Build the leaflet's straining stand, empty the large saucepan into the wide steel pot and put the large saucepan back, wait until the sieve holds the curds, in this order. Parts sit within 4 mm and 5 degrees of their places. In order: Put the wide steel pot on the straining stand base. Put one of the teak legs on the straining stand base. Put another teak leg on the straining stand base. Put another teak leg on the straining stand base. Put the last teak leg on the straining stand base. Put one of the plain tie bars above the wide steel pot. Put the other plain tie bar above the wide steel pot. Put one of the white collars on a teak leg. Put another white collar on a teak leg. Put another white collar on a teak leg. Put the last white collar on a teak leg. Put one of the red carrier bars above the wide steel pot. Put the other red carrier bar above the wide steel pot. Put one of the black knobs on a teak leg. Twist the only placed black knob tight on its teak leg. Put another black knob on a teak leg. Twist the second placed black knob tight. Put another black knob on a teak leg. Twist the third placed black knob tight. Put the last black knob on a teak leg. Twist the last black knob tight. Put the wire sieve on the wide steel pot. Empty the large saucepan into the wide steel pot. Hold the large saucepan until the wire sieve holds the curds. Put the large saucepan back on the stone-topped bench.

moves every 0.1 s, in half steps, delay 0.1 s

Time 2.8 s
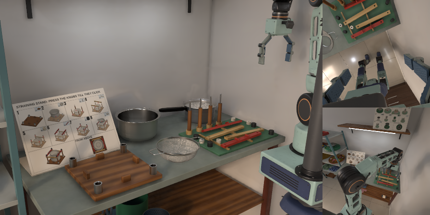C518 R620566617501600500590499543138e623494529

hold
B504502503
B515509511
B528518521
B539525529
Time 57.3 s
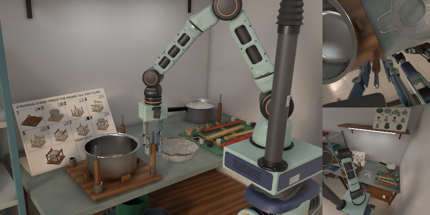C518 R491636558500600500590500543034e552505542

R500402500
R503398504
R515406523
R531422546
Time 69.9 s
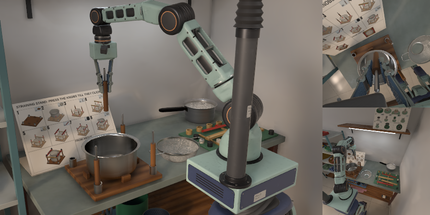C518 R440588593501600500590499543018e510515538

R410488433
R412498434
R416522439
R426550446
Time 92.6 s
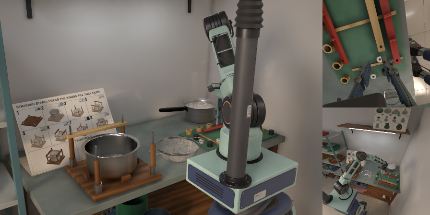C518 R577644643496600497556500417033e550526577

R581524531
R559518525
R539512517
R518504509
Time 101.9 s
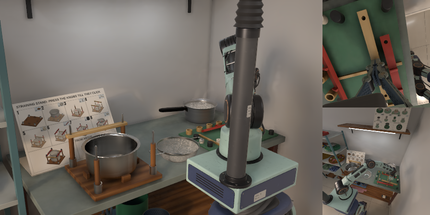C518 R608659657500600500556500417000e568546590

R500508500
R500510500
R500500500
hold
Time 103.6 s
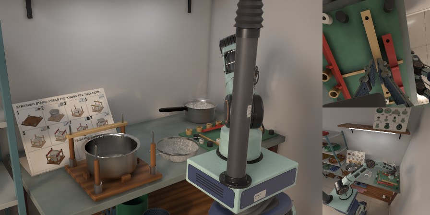C518 R607655659500600500556500417014e567546590

R500474500
R500486500
hold
hold
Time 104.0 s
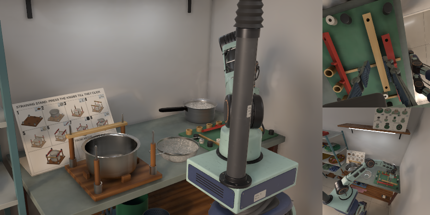C518 R607650659500600500556500417038e567543589

R491502491499500502500
R478500480498500504496
R467500472497500505500
R460500467496500504495
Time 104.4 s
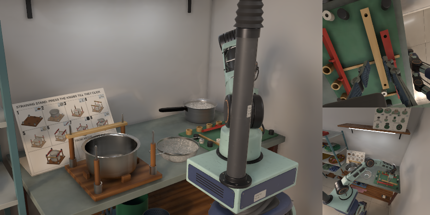C518 R604650656499600499556500417038e566541588

R465502472496500504500
R474500480496500503500
R489500490
R497500496499500502500
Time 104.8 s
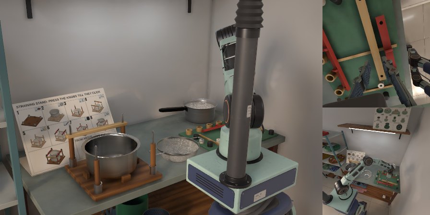C518 R597650651496600497556499417033e563537586

hold
hold
hold
hold
R499514502
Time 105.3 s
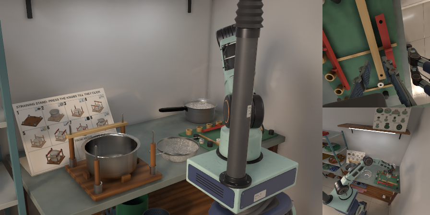C518 R597650651495600497556500417033e563537586

R499530502
R499542502
R500542500
R500536500
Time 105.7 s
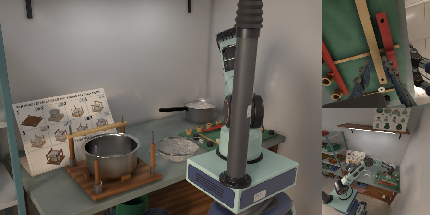C518 R597657651495600496556500417033e564540587

R500526500
R500514500
hold
hold
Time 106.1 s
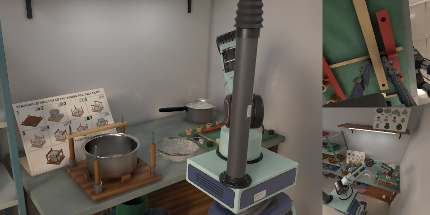C518 R597662651495600497556500417033e564543589

R500500500500500500467
hold
hold
hold
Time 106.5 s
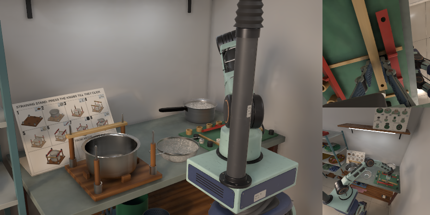C518 R597662651495600497556500417024e564543589

hold
hold
hold
hold
R500482500
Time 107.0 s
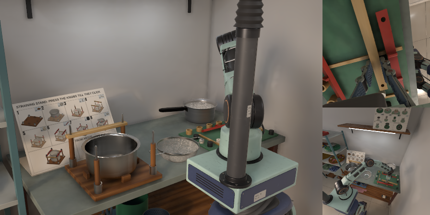C518 R597662651495600497556500417023e564543589

R498464499
R491438491
R480422481
R464418469
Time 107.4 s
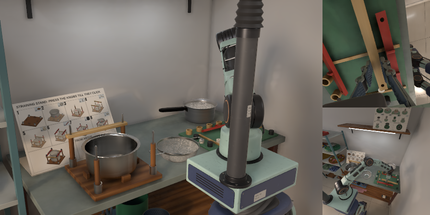C518 R596654650495600497556500417023e563538586

R444428455
R431444441
R425460434498500499500
R420470432
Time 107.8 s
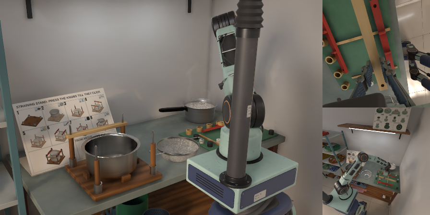C518 R585639641496600497556500417023e555523575

R418474431498500499500
R418476431
R418476431
R418478431500500500500
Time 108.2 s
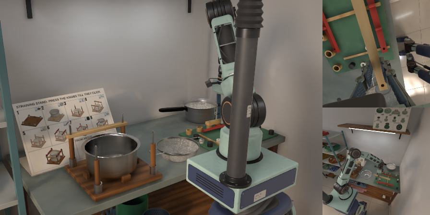C518 R567633627496600498556500417023e547511561

R418478431
R420476432
R418476431498500499500
R419476429
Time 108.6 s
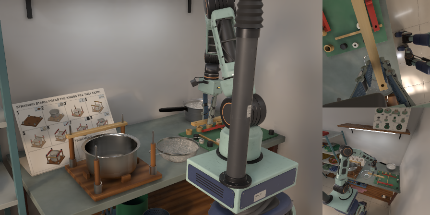C518 R550628612497600498556500417023e543502545

R418476431
R418476431
R420476432
R419476429
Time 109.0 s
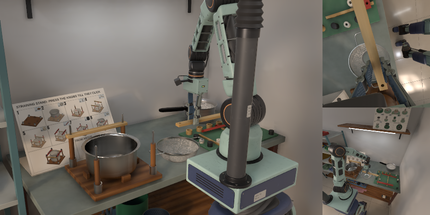C518 R532623597498600498556500417023e545497531

R419476429500500500500
R418476431
R418476431498500499500
R420476432
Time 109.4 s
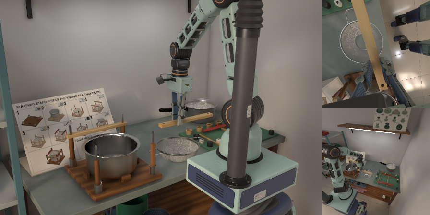C518 R514617582498600499556500417023e549495521

R420476432
R418478431500500500500
R418476431
R417476432
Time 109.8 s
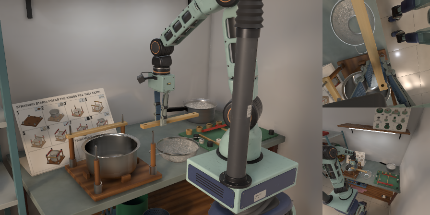C518 R496612567499600499556500417023e549494516

R420476432
R420478432500498500500
R420478432
R418484431
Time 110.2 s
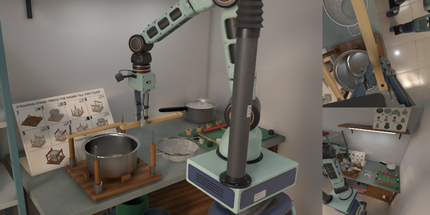C518 R478607553500600500556500417023e545494515

R420494432
R429516440500500500500e445514489
R445534453
R467540472
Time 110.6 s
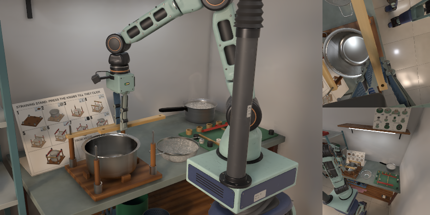C518 R461606539500600500556500417023e535497513

R488534492
R498520499
hold
hold
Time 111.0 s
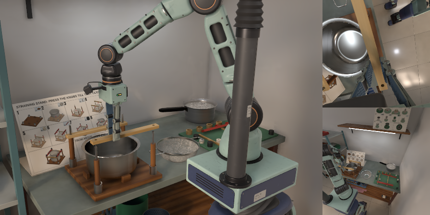C518 R457613535500600500556500417023e529499513

hold
R500502500
R498506499
R497510496498500499500
R497510496
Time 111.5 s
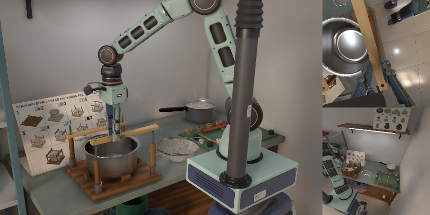C518 R457614535500600500556500417023e529499513

R498510499
R500510500
R500512500
R499512502
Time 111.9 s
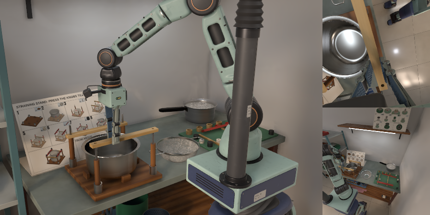C518 R456616534500600499556499417023e527499513

R502510501
R502510501
R500512500
R500512500
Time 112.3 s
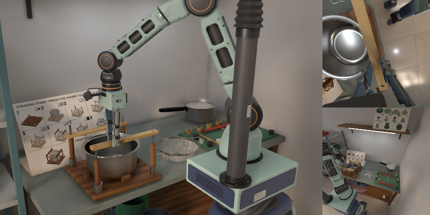C518 R456619534500600499556499417023e526500513

R500510500
R500510500
R500510500
R500512500
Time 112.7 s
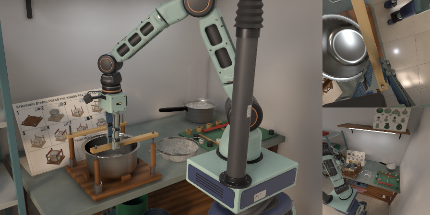C518 R456621534500600499556499417023e525501513

R500512500
R500512500
R500510500
R500510500
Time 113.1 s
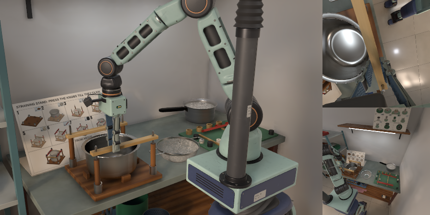C518 R456624534500600499556499417023e523501513

R500510500
R500510500
R500510500
R500512500
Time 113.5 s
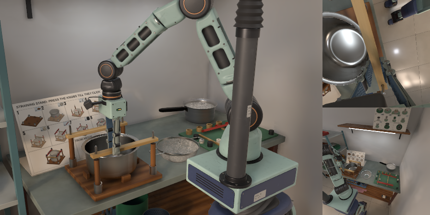C518 R456626534500600499556499417023e522502514

R500512500
R500512500
R500508500
hold
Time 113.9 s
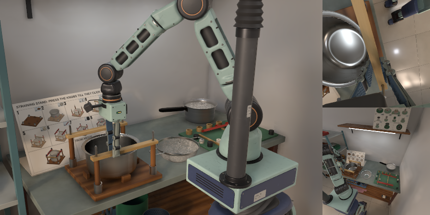C518 R456629534500600499556499417023e521503514

hold
R500500500
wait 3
R500500500500500500516
hold
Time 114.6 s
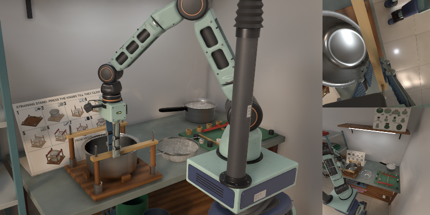C518 R456629534500600499556499417023e521503514

hold
hold
hold
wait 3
R500484500
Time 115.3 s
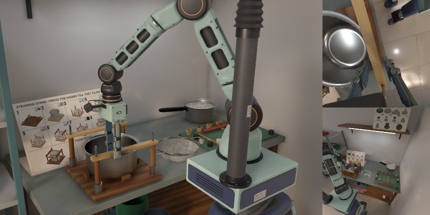C518 R456629534500600499556499417039e521503514

R502464501
R502438501
R506418505
R522414524
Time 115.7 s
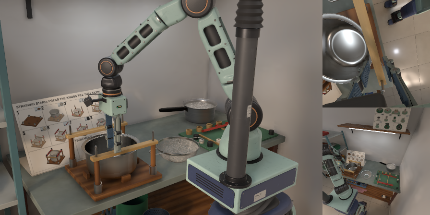C518 R456621535500600499556499417039e525500513

R542424545
R558454567
R568486578
R575508584
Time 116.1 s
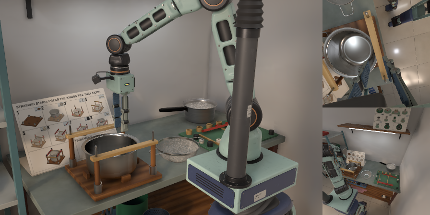C518 R465606543499600499556500417039e537496514

R573518583
R574520581
R573522583
R573522583503498499500
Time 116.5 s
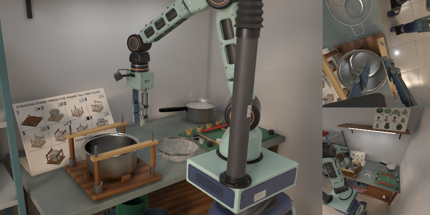C518 R481609561500600499556499417039e543495517

R573522583
R574520581
R573520583
R573520583
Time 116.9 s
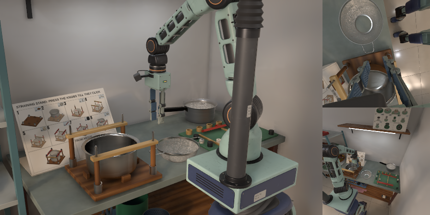C518 R497613579500600499557499418039e543496521

R575522584
R575520584
R572520585
R575520584
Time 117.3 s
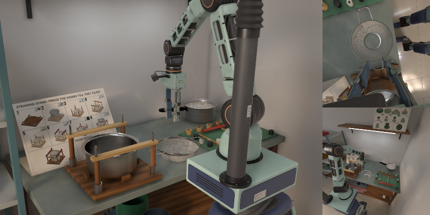C518 R513618596500600499557499418039e540498530

R575522584
R573522583
R571522582
R572528580
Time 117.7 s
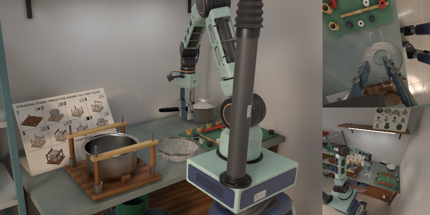C518 R530622614500600499557499418039e538503543

R569538577502498501500
R562556569
R549574558503500499500
R534584539
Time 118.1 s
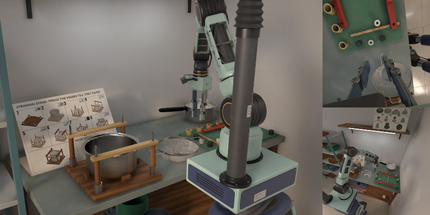C518 R545631630499600498558499418039e539511559

R520582523
R510566512
R503544504
R498520499
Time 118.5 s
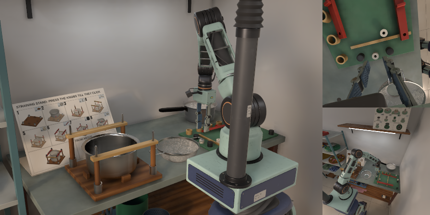C518 R550648637500600499558499418039e540521570

R498506499
hold
hold
R499514502
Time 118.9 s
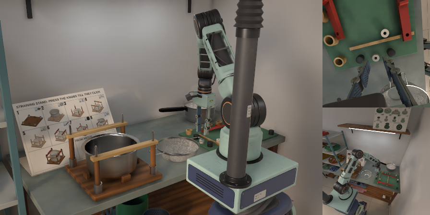C518 R550651637500600499558500418039e539522571

R499530502500498500500
R499540502
R500542500
R500536500
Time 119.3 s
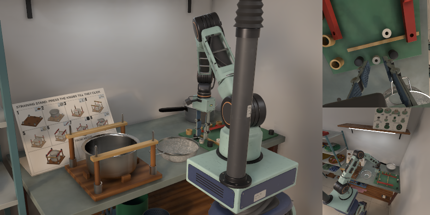C518 R550657637500600499558499419039e539525574

R500528500
hold
R500504500
hold
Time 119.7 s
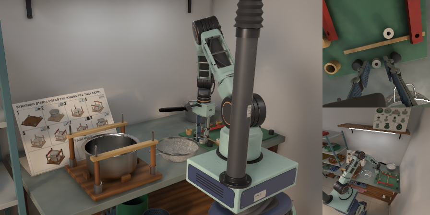C518 R550662637500600499558500419039e539528577

R500500500500500500461
R500500500
hold
hold
hold
